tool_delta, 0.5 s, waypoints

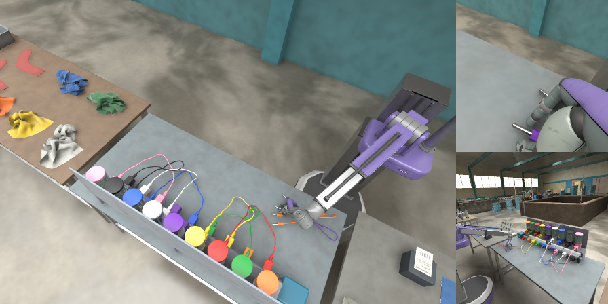R 363 1295 520, -41 91 10, 38 6 92, 6, tips 15 28 122, 16 62 122, 7 36 86, -9 31 78, -18 32 70. Base. Camera 1309, 5 83 56, 100 -6 0

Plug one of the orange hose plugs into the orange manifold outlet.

R488500494499499501494t501517495i502489497m500497494r500499494l503498494 B500500500
